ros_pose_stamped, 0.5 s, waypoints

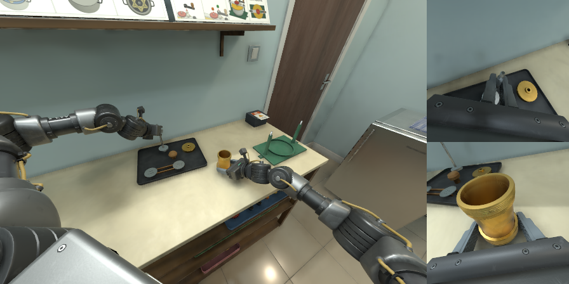R 616 179 17, 33 83 -45, 93 -37 0, 73. L 595 540 148, 79 20 -58, 24 -97 0, 9. Base. Camera 130 34 552, 73 31 -61, 39 -92 0
right_pose: {position: {x: 0.6156, y: 0.1790, z: 0.0172}, orientation: {x: -0.705, y: -0.479, z: -0.432, w: 0.294}}
right_gripper: {position: 0.0734}
left_pose: {position: {x: 0.5953, y: 0.5399, z: 0.1477}, orientation: {x: -0.882, y: -0.108, z: -0.455, w: 0.055}}
left_gripper: {position: 0.0093}
base: {forward: 0.0000, left: 0.0000, turn_left: 0.000}

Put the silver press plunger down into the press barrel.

right_pose: {position: {x: 0.6158, y: 0.1792, z: 0.0170}, orientation: {x: -0.705, y: -0.479, z: -0.432, w: 0.294}}
right_gripper: {position: 0.0620}
left_pose: {position: {x: 0.6033, y: 0.4405, z: 0.2135}, orientation: {x: -0.888, y: -0.043, z: -0.457, w: 0.021}}
left_gripper: {position: 0.0000}
base: {forward: -0.0001, left: 0.0000, turn_left: 0.000}
